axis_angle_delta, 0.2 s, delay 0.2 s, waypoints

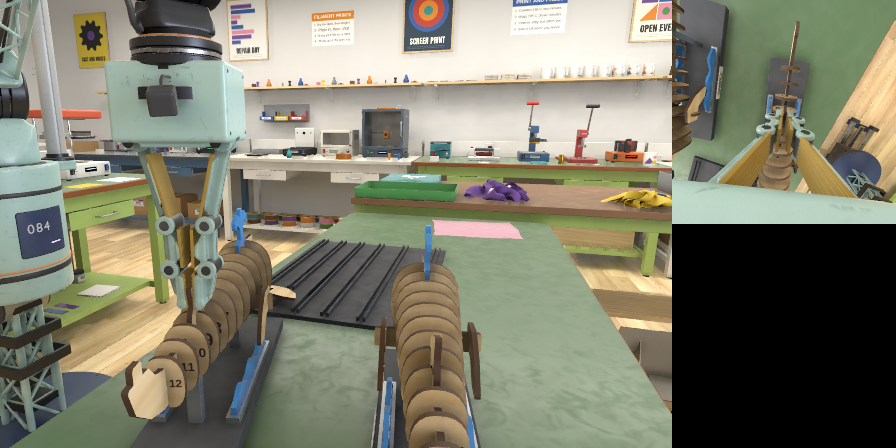R 900 -440 181, 0 0 -100, -96 -27 0, 5. Camera 1202 -857 363, -29 93 -22, 95 30 0

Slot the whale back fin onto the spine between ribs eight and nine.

position: 0.0 0.0 0.1; gripper: 1.8
